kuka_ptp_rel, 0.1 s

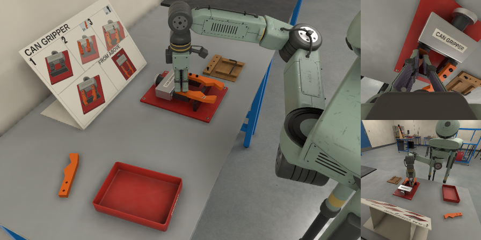R joints 68 104 -74 104 108 -101 0, 681 -111 82, 0 0 -100, 64 -77 0, 9. Torso joints 591. Base. Camera 185 507 712, 44 -55 -71, -79 -62 -2

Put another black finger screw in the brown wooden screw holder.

PTP_REL {A1 -0.04, A2 0.17, A3 -0.11, A4 -0.09, A5 -0.06, A6 0.19, A7 -12.95}
GRIP(7.0)
